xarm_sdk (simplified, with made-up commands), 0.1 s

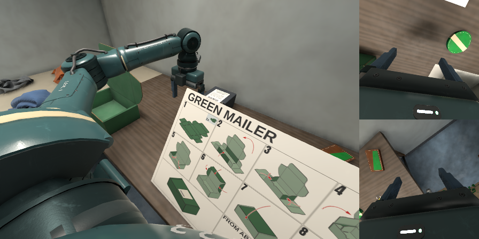R 540 -297 171, 26 -11 -96, -35 -94 2, 96. L 483 373 127, 0 0 -100, 1 -100 0, 110. Base. Head 42 40. Camera 93 57 447, 57 51 -64, 67 -74 0
right.set_servo_cartesian([539.8, -297.4, 171.0, 179.0, -16.1, -20.3])
right.set_gripper_position(743)
left.set_servo_cartesian([483.0, 372.9, 126.6, 179.9, 0.1, 0.6])
left.set_gripper_position(850)
base.move(0.0, 0.0, 0.0)
head.move(42.0, 40.1)

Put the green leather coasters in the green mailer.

right.set_servo_cartesian([576.3, -264.8, 148.9, 179.3, -19.7, -22.2])
left.set_servo_cartesian([509.6, 348.6, 117.7, 180.0, -0.2, 0.6])
base.move(-0.1, 0.1, 0.0)
head.move(41.8, 40.1)
